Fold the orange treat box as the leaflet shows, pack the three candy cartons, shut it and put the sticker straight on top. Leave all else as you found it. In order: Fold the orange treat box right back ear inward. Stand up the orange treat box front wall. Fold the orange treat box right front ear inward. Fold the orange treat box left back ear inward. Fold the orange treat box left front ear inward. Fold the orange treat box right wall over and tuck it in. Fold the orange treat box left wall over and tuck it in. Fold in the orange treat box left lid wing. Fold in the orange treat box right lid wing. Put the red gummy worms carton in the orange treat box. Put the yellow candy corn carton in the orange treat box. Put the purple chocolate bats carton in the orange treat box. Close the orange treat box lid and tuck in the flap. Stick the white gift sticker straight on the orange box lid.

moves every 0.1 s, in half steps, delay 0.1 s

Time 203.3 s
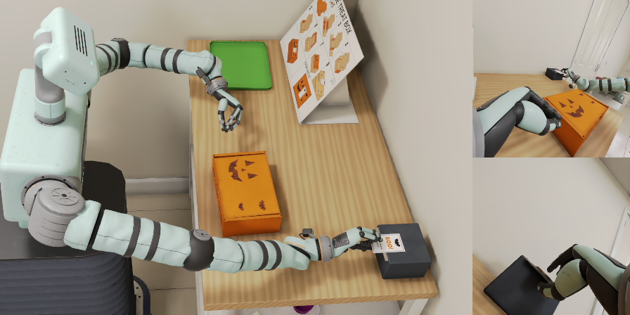C547 R606813470589545508545411505013t513522604i513558605m505536562e494783441 L512804559482550415402500521000t512467604i518459605m504460605e429794626

Ri500496500
Rt499503500i500496500
Rt499503500i500496500
Rt500503500i501495500
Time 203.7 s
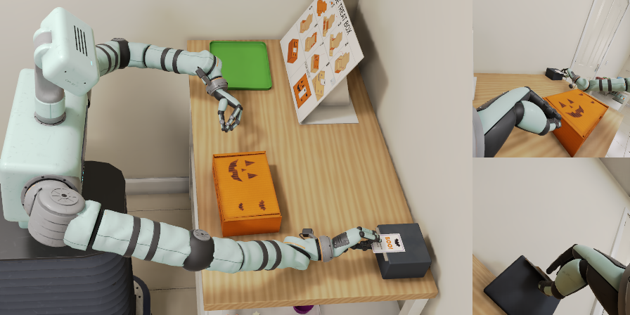C547 R606813470589545508545411505007t513525604i513553605m505536562e494783441 L512804559482550415402500521000t512467604i518459605m504460605e429794626

Rt500504500i500495500
Ri500495500
Rt500504500i500495500
Rt500504500i501495500
